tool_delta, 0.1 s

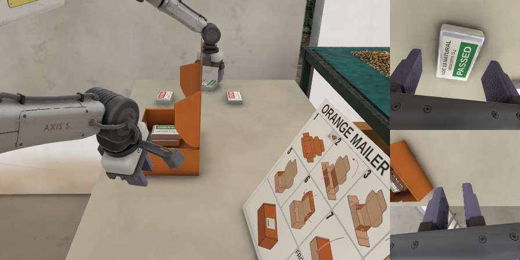R -104 398 597, 17 90 40, -23 44 -87, 24. L 61 493 1443, 0 100 -1, 93 0 -38, 86. Base. Camera 539, 0 46 89, 100 -1 0

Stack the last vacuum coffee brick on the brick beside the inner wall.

R500499500500500500500 L500500502500501500500 B500500500
